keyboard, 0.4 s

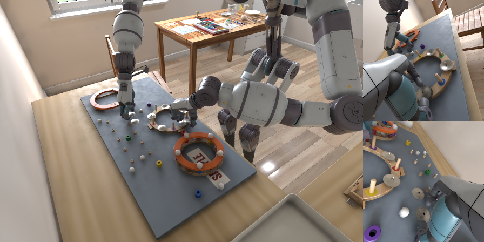R -257 653 826, -1 100 -2, -9 -2 -100, 25, tips 24 27 133, 25 90 135, 8 54 93. L -1 630 730, -2 100 2, 86 3 -51, 17, tips 24 -32 134, 25 -84 136, 9 -55 83. Base. Camera 1428, -1 64 76, 100 1 0

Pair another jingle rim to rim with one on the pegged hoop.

R> f3 x7 thumb 0 6 0 index 0 -5 0 L> f4 x3
